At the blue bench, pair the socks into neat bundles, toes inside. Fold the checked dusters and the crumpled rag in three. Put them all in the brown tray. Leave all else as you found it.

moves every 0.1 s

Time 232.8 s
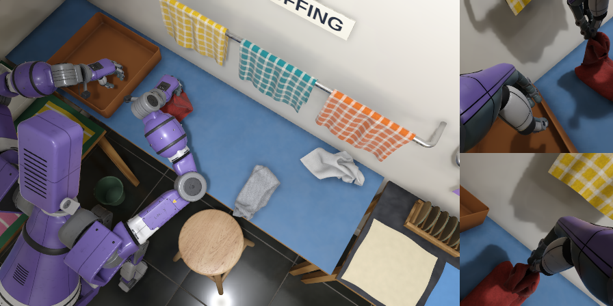C569 R448799424511596525540473588000t512542625i521549625m502552625r487547622e470788330 L396799434512598513431517430028t515475624i521432625m504432625r488431622e301777407

R513492512504494498500
R512494511504494498500
R510496510504495499500
R508497507503497499500
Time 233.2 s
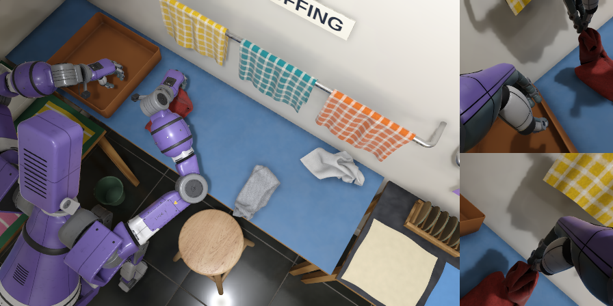C569 R453796429511594532532467589000t511544624i521548625m502553626r487547622e471789329 L396799434512598513431517430028t515475624i521432625m504432625r488431622e301777407

R505499504
R501500502501499500500
hold
hold
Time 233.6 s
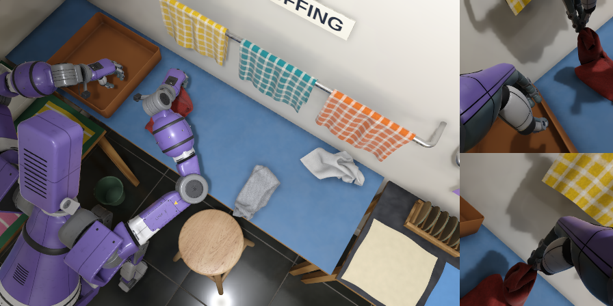C569 R454796430511594533530466589000t510545624i521548625m502552626r487547622e471789329 L396799434512598513431517430028t515475624i521432625m504432625r488431622e301777407

hold
R500500500
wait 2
R501500499 L501500500t500501500i500499500m500499500r500499500
R505502495499498500500 L503500498t500502500i500497500m500497500r500498500
R511505489498496500500e510500487 L506501495499499501500r500498500
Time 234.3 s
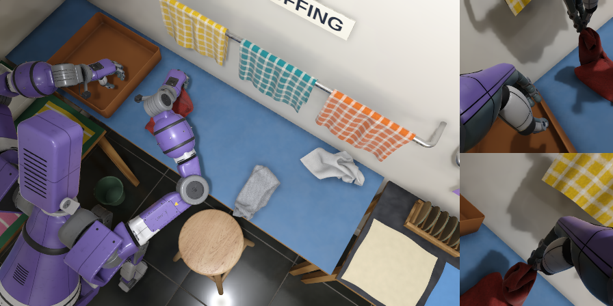C569 R455796429511594532529466589000t510545624i521548625m502552626r487547622e472789328 L397799434512598512431517430030t515476624i521431625m504431625r488430622e301777407

R517507484498493501500 L511502491498498501500
R520508482498492501500 L515503488498497501500
R519509483498492501500 L517505486498497502500
R515507487498493500500 L518506486498497502500
